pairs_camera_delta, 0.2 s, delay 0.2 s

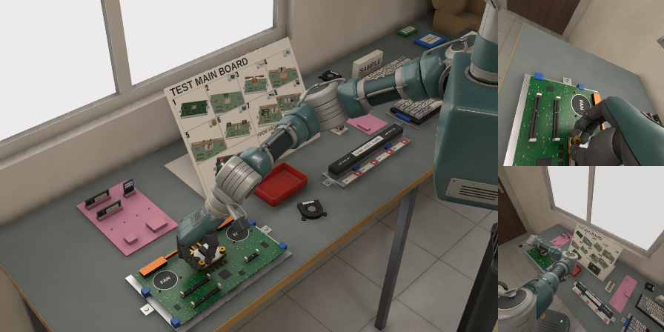R -104 206 1264, 8 76 64, -97 20 -12, 7, tips 15 33 124, 24 56 125, 6 54 124, -10 43 56, -22 42 51. Base. Camera 1802, 0 -78 -63

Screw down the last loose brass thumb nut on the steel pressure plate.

position x=+0 y=-8 z=-6 rotation rx=+0.3 ry=-12.1 rz=-9.8 grip=+4 thumb thumb_x=+0 thumb_y=-1 thumb_z=+0 index index_x=+0 index_y=+2 index_z=+0 middle middle_x=+0 middle_y=+2 middle_z=+0 ring ring_x=+0 ring_y=-1 ring_z=+0 little little_x=+1 little_y=-1 little_z=+0 | base forward=+0 left=+0 turn_left=+0.0
